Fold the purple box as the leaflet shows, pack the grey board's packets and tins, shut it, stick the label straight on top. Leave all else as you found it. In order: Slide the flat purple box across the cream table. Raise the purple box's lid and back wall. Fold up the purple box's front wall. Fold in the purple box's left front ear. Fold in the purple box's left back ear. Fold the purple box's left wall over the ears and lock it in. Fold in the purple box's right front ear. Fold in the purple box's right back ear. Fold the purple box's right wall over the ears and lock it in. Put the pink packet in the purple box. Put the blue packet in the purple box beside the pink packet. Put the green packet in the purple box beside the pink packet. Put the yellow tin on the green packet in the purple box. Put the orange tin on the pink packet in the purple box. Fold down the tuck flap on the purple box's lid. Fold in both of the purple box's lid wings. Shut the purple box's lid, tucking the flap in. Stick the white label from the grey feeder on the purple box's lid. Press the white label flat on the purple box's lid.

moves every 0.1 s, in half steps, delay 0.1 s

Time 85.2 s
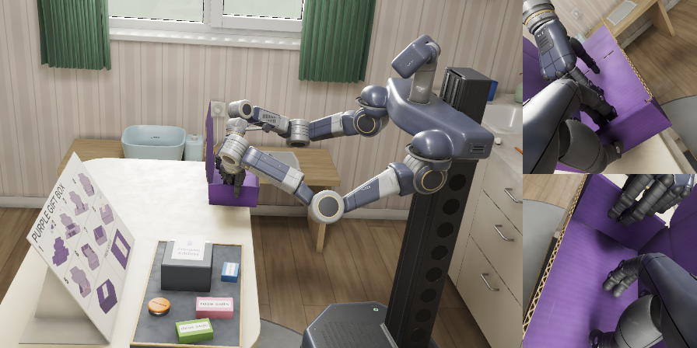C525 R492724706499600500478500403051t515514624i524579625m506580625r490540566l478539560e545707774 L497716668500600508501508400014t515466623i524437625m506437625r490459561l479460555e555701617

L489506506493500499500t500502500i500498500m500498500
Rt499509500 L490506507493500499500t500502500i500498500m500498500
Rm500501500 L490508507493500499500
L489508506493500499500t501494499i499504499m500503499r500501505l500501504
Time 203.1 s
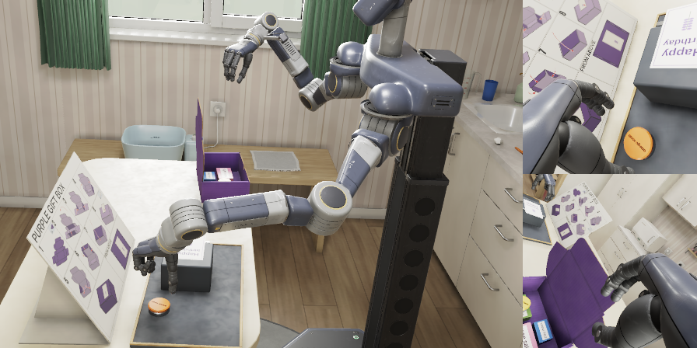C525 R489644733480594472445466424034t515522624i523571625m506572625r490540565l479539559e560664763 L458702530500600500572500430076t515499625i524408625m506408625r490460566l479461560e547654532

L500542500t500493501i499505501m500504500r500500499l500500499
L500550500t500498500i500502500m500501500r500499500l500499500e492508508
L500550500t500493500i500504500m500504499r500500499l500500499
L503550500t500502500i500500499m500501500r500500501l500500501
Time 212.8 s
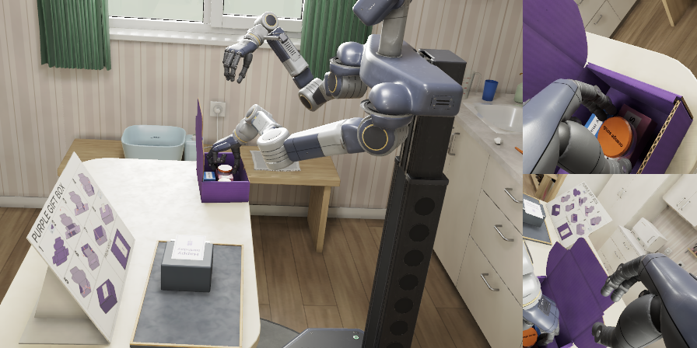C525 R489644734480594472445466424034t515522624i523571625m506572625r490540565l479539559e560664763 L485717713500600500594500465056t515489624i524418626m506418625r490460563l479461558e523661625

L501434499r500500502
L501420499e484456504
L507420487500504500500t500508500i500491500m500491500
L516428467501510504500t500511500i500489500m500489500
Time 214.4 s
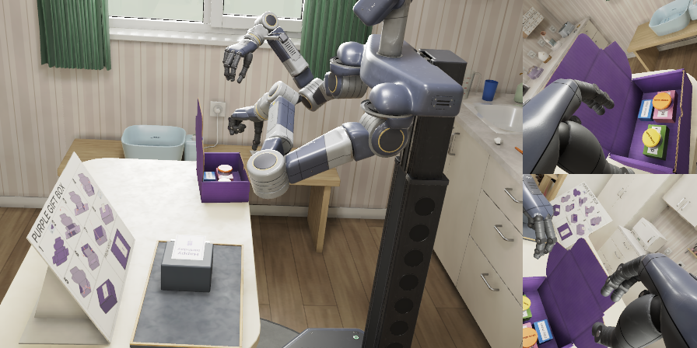C525 R489644733480594472445466424034t515522624i523571625m506572625r490540565l479539559e560664763 L500673675485598515569521431078t515500624i524407626m507407625r490460566l478461559e517657575

hold
R503496497 L503496497
R504482496e494476503 L503482497e497476503
R504466496e496458501 L503468497e497460503
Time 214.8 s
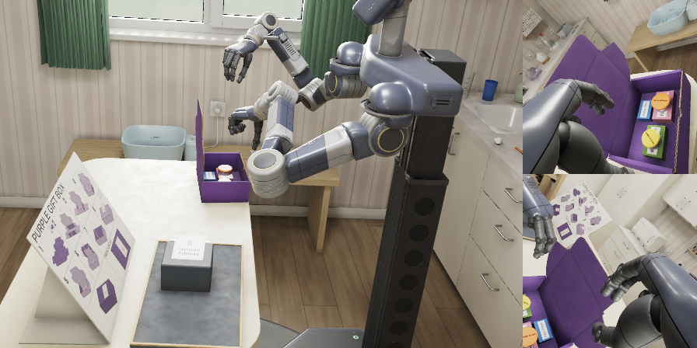C525 R489644734480594472445465424034t515522624i523571625m506572625r490540565l479539559e560664763 L500673676485598515568521430078t515500624i524407626m507407625r490460566l478461559e516656575

R503456497e494448503 L503458497e497450503
R501454499e493448504 L504456499e496450504
R501456499e493450504 L501456499e496454504
R503468497e499458501 L501468499e499460504
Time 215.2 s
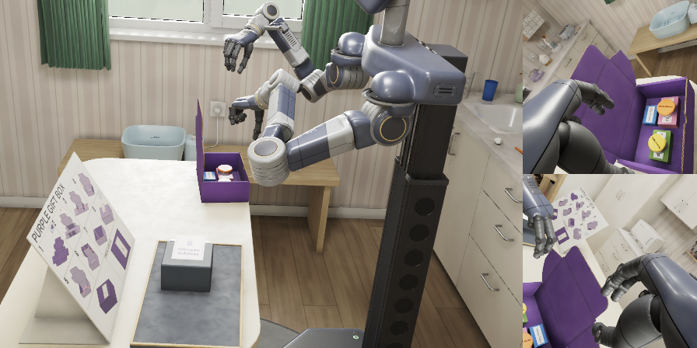C525 R489636734480594472445466424034t515522624i523571625m506572625r490540565l479539559e560655763 L500665676485598515568521430078t515500624i524407626m507407625r490460566l478461559e516647575

R503484497e501472499 L501484499e501470501
hold
L503502497
hold
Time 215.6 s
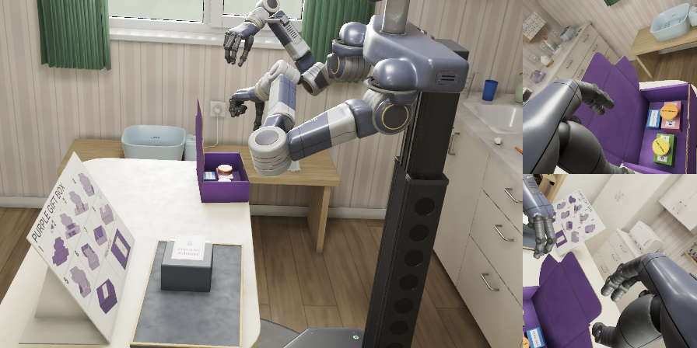C525 R489630734480594472445466424034t515522624i523571625m506572625r490540565l479539559e560650763 L500659676486598515568521430078t515500624i524407626m507407625r490460566l478461559e516642575

hold
hold
B500497501
B501490502
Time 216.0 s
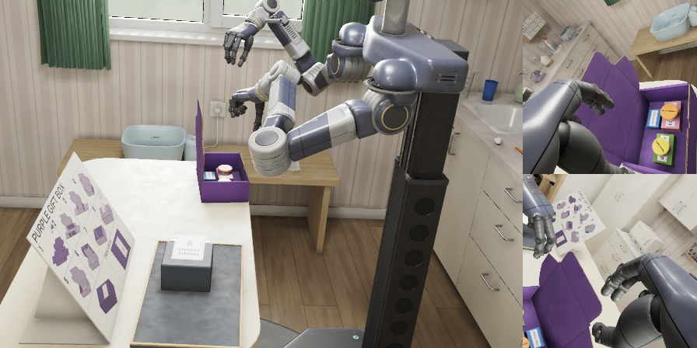C525 R489630734480594472445466424034t515522624i523571625m506572625r490540565l479539559e560650763 L500659676486598515568521430078t515500624i524407626m507407625r490460566l478461559e516642575

B502480503
B502471504
B502463506
B503456507
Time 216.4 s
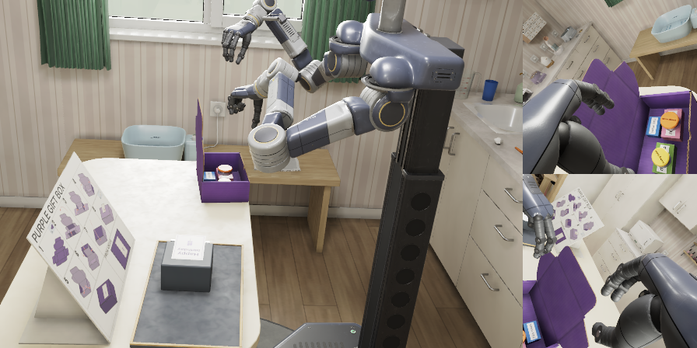C525 R486630741481594472446466423034t515522624i523571625m506572625r490540565l479539559e558650771 L498659684485598515569521431078t515500624i524407626m507407625r490460566l478461559e516642582

B504450508
B504447508
B504445509
B504444509
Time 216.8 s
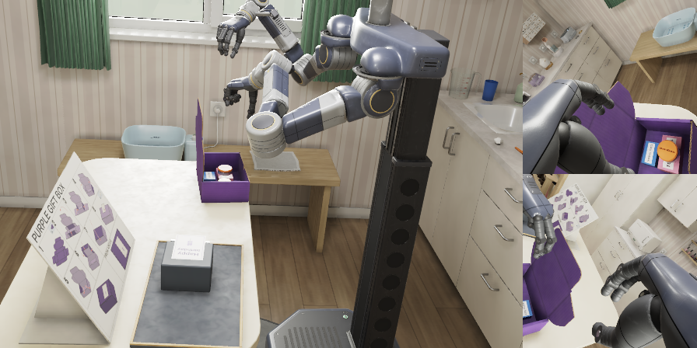C525 R481630762481594471448466422034t515522624i523571625m506572625r490540565l479539559e552650791 L494659704485598514571521433078t515500624i524407626m507407625r490460566l478461559e514642602

B504445509
B504448508
B503452507
B503458507
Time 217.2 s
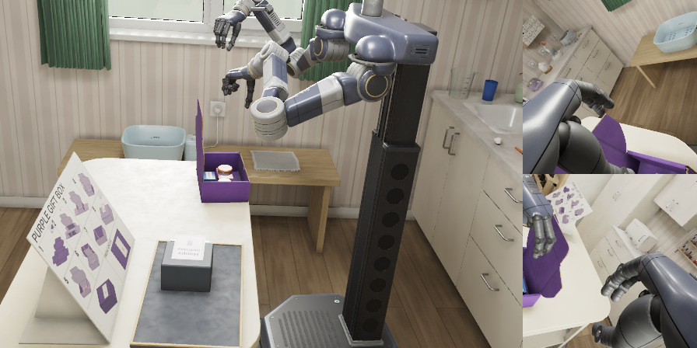C525 R476630786481593469450464421034t515522624i523571625m506572625r490540565l479539559e543650814 L491658729484598513572521434078t515500624i524407626m507407625r490460566l478461559e512643621

B503465507
B502473506
B501481503
R507500504 B500490501
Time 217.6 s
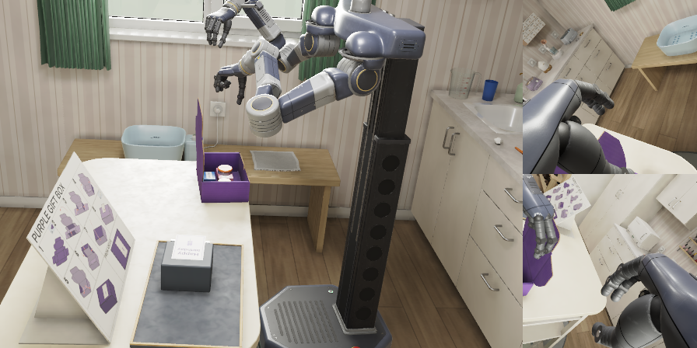C525 R469630794483594470451466420034t515522624i523571625m506572625r490540565l479539559e536649828 L485659737484598514574521436078t515500624i524407626m507407625r490460566l478461559e512643634

hold
hold
hold
hold
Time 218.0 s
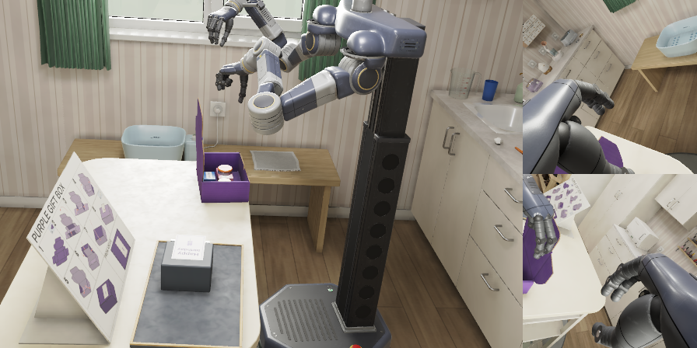C525 R470629795482594470452465420034t515522624i523571625m506572625r490540565l479539559e536649831 L486659739484598514574521436078t515500624i524407626m507407625r490460566l478461559e511643636

hold
hold
hold
hold
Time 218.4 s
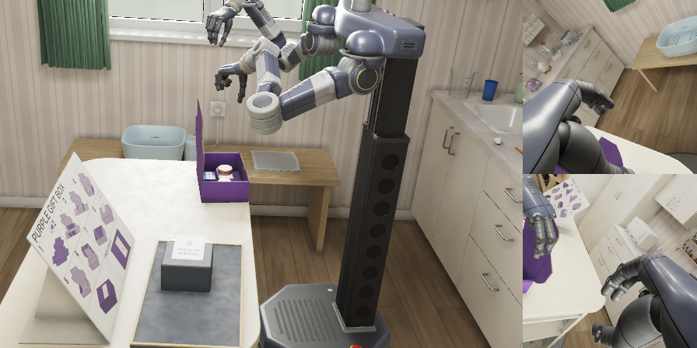C525 R470630797483594470451465420034t515522624i523571625m506572625r490540565l479539559e536649831 L485659740484598514574521436078t515500624i524407626m507407625r490460566l478461559e511643637

hold
R497506489499500499500t500499500i500502500m500501500 L496502487503500500500
R492522460489498497500t500490500i500510500m500509500 L490504450513502501500
R484538428477494494500t500482500i500518500m500518500 L484506408524504504500
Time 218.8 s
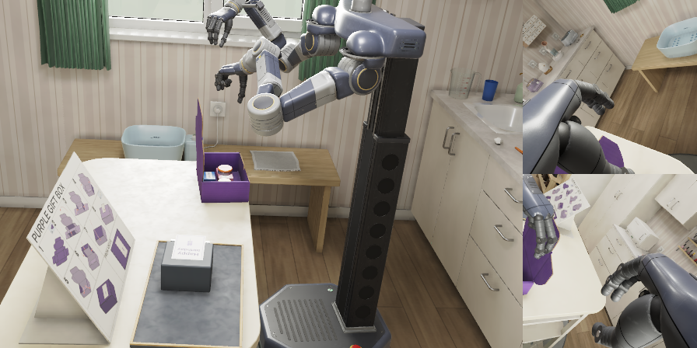C525 R470630794483593468451464420036t515522624i523572625m506572625r490540565l479539559e535650830 L485659738484597516573523436078t515500624i524407626m507407625r490460566l478461559e511643636

R480546409473492493500t500480500i500519500m500519500 L483508387528504506500e592548408
R480548407472492494500t500487500 L483508384528504506500e602540418
R480548412472494494500 L482508388527506504500e606536436
R480550415470494493500 L482508391527506504500e607528452
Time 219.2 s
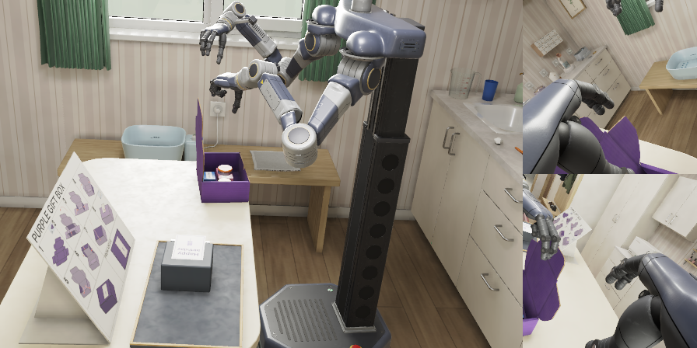C525 R466640775489585449454450426076t515501624i523593626m506592625r490540565l479539559e533662821 L482659715480591537570539441078t515500624i524407626m506407625r490460566l478461559e535655614

R480550415470494493500 L480508393528504506500e603522467
R480550415472494494500 L480508390528504506500e593526486
R480548412473494493500 L482508388527504504500
R480550409473492493500 L480508390528506506500
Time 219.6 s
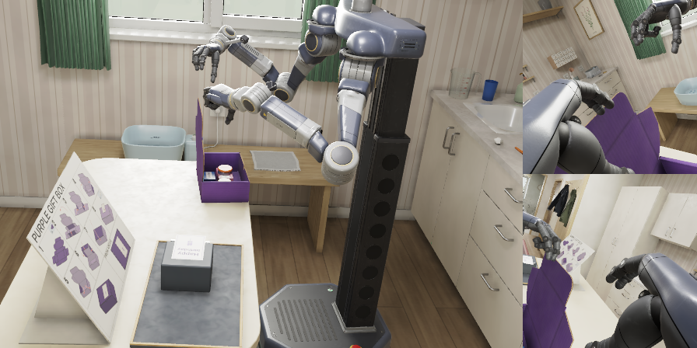C525 R463650756496572431455437437078t515500624i523593626m506593625r490540565l479539559e534674809 L478659692477580556567555449078t515500624i524407626m506407625r490460566l478461559e561663606

R479550411472494494500e517534455 L480508390528506506500
R480546418475494494500 L482508391528506506500
R489530449484496496500 L480508393528506506500
R496514479 L479510402525504506500e497506508
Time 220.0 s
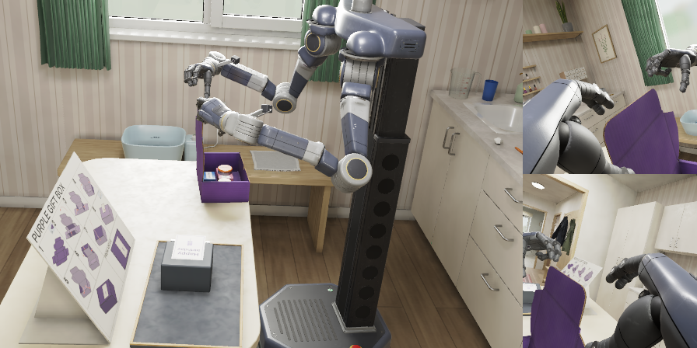C525 R460659737504558418455428447078t515500624i523593626m506593625r490540565l479539559e534681798 L474659669476564573562568461078t515500624i524407626m506407625r490460566l478461559e571672613

R499516479 L480520458514502503500e497504506
R500526463 L483530514e499512513
R500532455 L483536542e500516520
R499534451 L483536545e500516520
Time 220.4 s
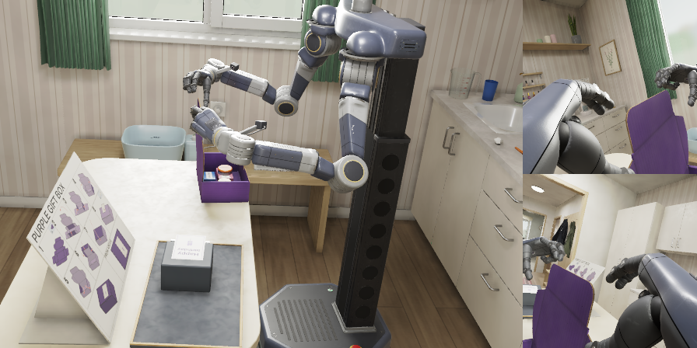C525 R460663731504557418454428448078t515500624i523593626m506593625r490540565l479539559e535683795 L471663664476556579560573467078t515500624i524407626m506407625r490460566l478461559e569674615

R499536451 L483536542501500499500e500516520
R499532453 L483534537
R499520470 L489524520500500500500
hold
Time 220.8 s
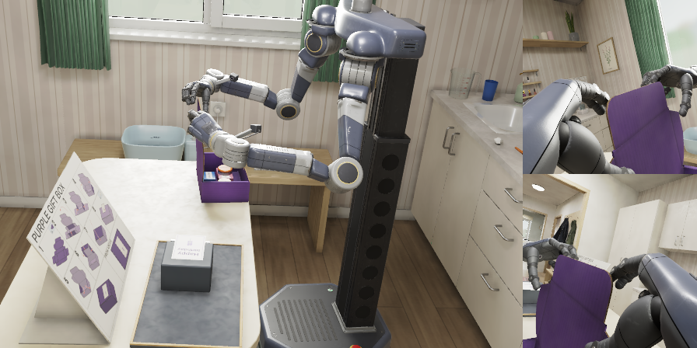C525 R460669721504557418454428448078t515500624i523593626m506593625r490540565l479539559e537685791 L468669673476556580560573467078t515500624i524407626m506407625r490460566l478461559e567677619

hold
L497504497
hold
hold
R494504497
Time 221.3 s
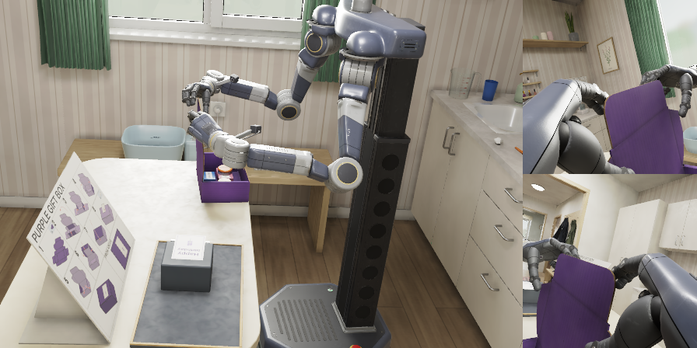C525 R460670721504557418454428448078t515500624i523593626m506593625r490540565l479539559e537685790 L468670673476556579560573467078t515500624i524407626m506407625r490460566l478461559e567678620

R494504494
hold
hold
hold
R497502494501490510500 L494504500493512507500
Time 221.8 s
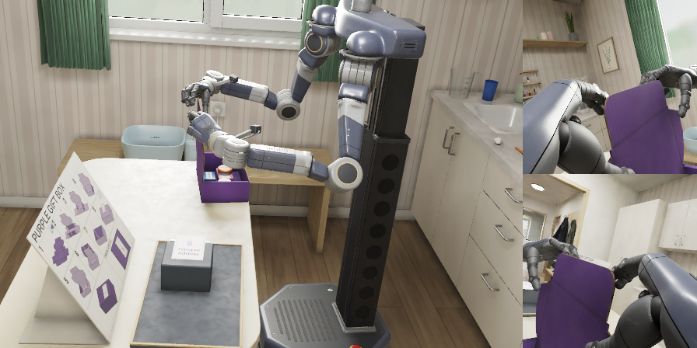C525 R460670721504557418454428448078t515500624i523593626m506593625r490540565l479539559e537685790 L468670673476556579560573467078t515500624i524407626m506407625r490460566l478461559e567678620

R497502492504478518500 L493504504487522516500
R493500490507474521500 L489504506486526517500
R493500490507474521500 L490502504486526517500
R500500492506476523500 L496502504489524520500
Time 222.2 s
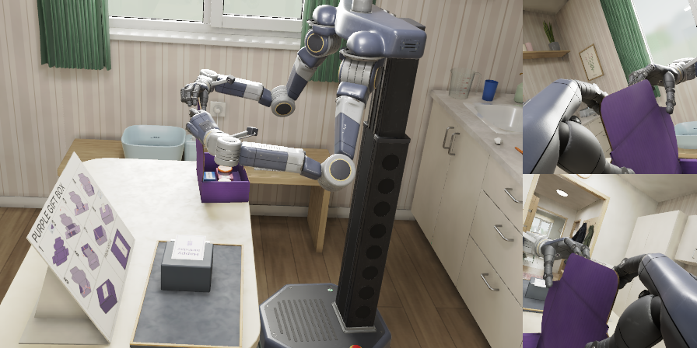C525 R460670720507560420470425441078t515500624i523593626m506593625r490540565l479539559e530681792 L468670675481560578548575454078t515500624i524407626m506407625r490460566l478461559e560674617

R506500494503478525500 L504502504492522523500
R510500496499480527500 L508502503492520525500e489490494
R511502497499482527500 L510502501490518527500t500499500
R511502497501482527500i501500500 L508504503489518525500
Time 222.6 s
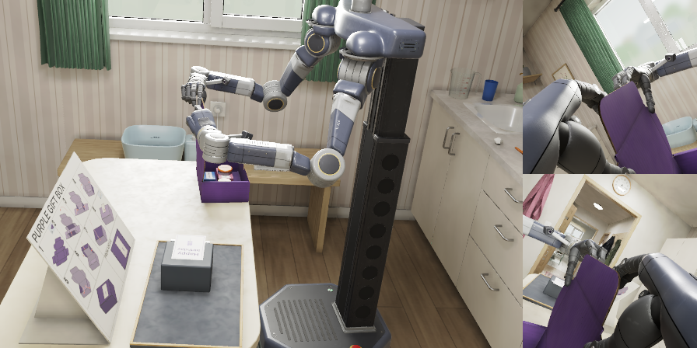C525 R461669719509563423496423436079t516499624i523593626m506593625r490540565l479539559e523678792 L469669676483563576526577442079t516501624i523407626m506407625r490460566l478461559e554671616

R510504496506482528500 L507506504486518523500
R510506493510482527500t497502500e493488518 L507508504482518521500t497498500
R510506490513482527500 L508508506479518521500t496498500i502500500
R510508490517484525500t495503500 L507508507475516520500
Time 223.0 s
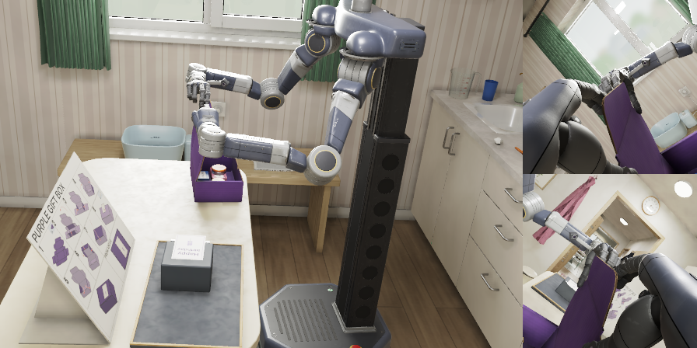C525 R464670719505567426520427435080t518499624i523593625m506593625r490540565l479539559e520675793 L471670677481567571503573432079t518501624i523407625m506407625r490460566l478461559e551669615

R508508489521486524500 L504510507470514516500t494497500
R507510487525490523500t494504500 L503512508470512513500e486470480
R507510487527490521500i502500500 L501512510469510511500t494497500
R504510487528494520500 L500512508466506508500t494497500i502500500
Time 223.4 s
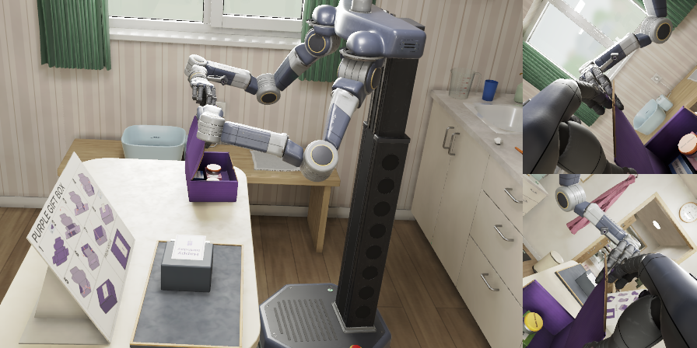C525 R467671718499578438539443428079t517499624i523593625m506593625r490540565l479539559e516672795 L473671679479578559488558419079t517501624i523407625m506407625r490460566l478461559e548664612

R501512487530498516500t495503500 L497514508465504507500
R501512487531500514500 L497514508465500504500t495498500i502500500
R500512486530502513500 L497514508467498501500
R497510492518502510500 L494510503479500501500
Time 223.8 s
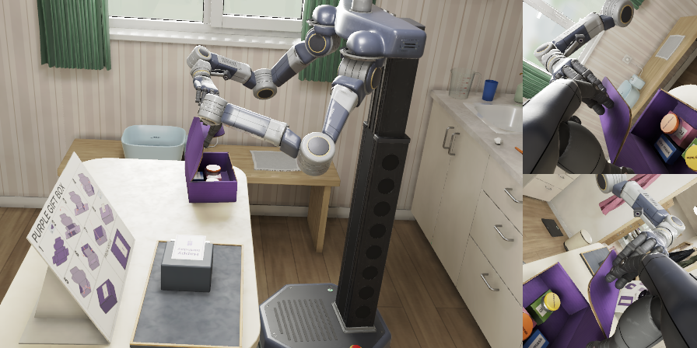C525 R468674716490589456546466418077t513502624i525593625m506593625r490540565l479539559e512667796 L474674680476589538483534408077t514499624i524406625m506407625r490460566l478461559e545658609

R496506496 L494508500493500501500
Rt499500500i499500500 L494506497t498500500
Rt500499500 Li500501500
R494504497501500499500i499499500 L493506496499498499500t499501500
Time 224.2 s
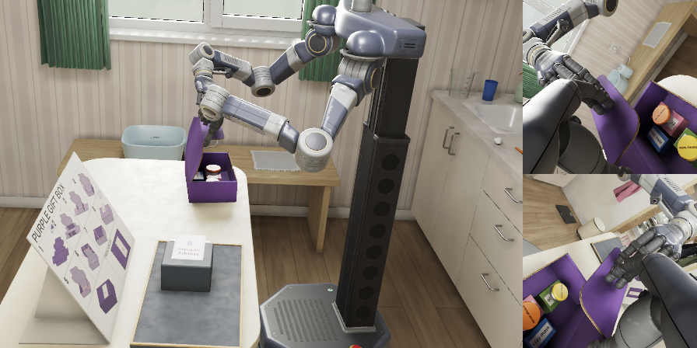C525 R468675716485592464547474415076t513503624i525594625m506593625r490540565l479539559e511666796 L474675681475592530484526405077t513498624i525406625m506407625r490460566l478461559e544656608

R482504496511510494500t501498500e494486517 L482506496492490492500e482474493
R470504493521518493500t502498500 L470506493484482487500t500501500e469458492
R477498494527514501500 L476502493475484492500t502501500i499501500e465446490
R490494499530504510500 L489496494467494499500t503501500
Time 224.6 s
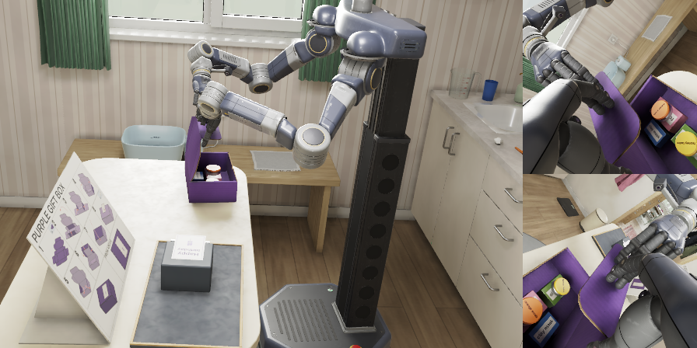C525 R465675716486595473540480411078t514501624i524594625m506593625r490540565l479539559e507662796 L471675680478595522492521403077t512499625i525406625m506407625r490460566l478461559e541652607

R492494503525490511500 L494494489472508503500
R486496508516476510500m500498501 L493496482480522503500
R482500513508468506500 L487500476489530503500m500503501
R480504514503466503500 L486504475496532501500
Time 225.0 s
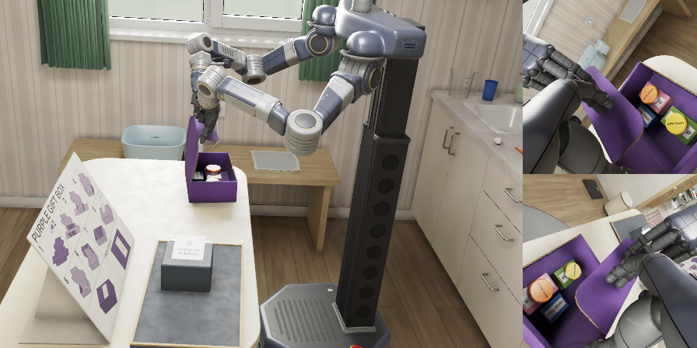C525 R463673718480597488547499412079t515500624i524593625m506595625r490540565l479539559e501654795 L470673678477597505486502401079t515500625i524407625m506405625r490460566l478461559e534643606

R477508517494468497500m501497500 L486508472504532499500m500503501
R479512518487470490500m501496500 L487512470514530497500
R482516516482476484500 L487516473523526492500m500504500
R486518511477482480500 L489520477527518487500m500504500e487508516
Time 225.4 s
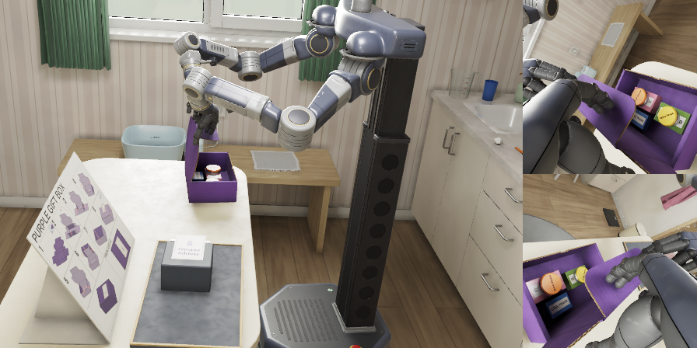C525 R460673721484597482565496424078t515500624i524593625m506594625r490540565l479539559e498651792 L468673674478597511465503406079t515500625i524407625m506405626r490460566l478461559e531642609

R487520510477486477500 L490522482530514487500m500504500e489512517
R489522508477490477500 L492522483530510487500m500504500e492516517
R492520506479500484500 L494520486524502493500
R496520501484510493500 L496520490517492497500i500500501
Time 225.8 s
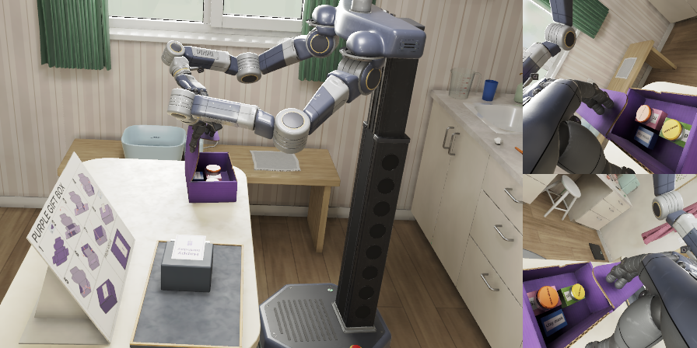C525 R458676724504592462572471437078t515500624i524593625m507593625r490540565l479539559e497652789 L468676671491592537454529416079t515500625i524407625m506406625r490460566l478461559e528646613

R501518499493522501500m500497500 L501518496507480501500
R506514494501530504500e554542551 L504516501499470504500
R510512490506536500500e554540548 L506512508494464500500
R511512483507536496500m499498501 L504512513497462494500
